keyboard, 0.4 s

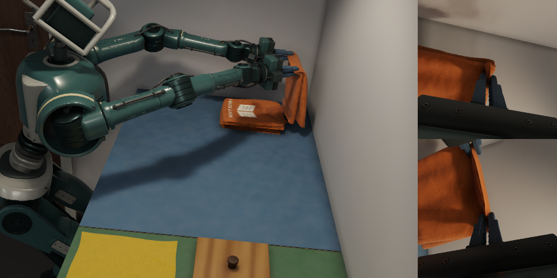R 346 665 1601, 90 5 44, 6 -100 0, 6. L 348 665 1742, 98 6 17, 7 -100 -1, 7. Base. Camera 1708, 4 51 86, 100 -8 0

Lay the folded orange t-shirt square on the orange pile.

R> a16 f29 w1 e1 j5 x2 L> a15 f30 w1 j5 x3
